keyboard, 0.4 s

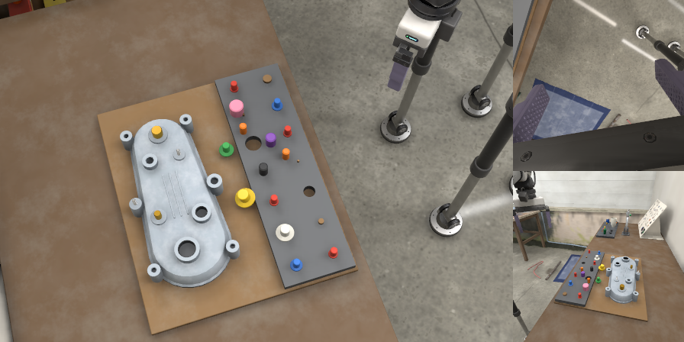R 226 891 605, -2 100 -1, 49 2 87, 110. Base. Camera 1134, -1 91 42, 100 1 0

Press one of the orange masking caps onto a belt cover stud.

> a65 f19 s10 k4 q20 j7 x36
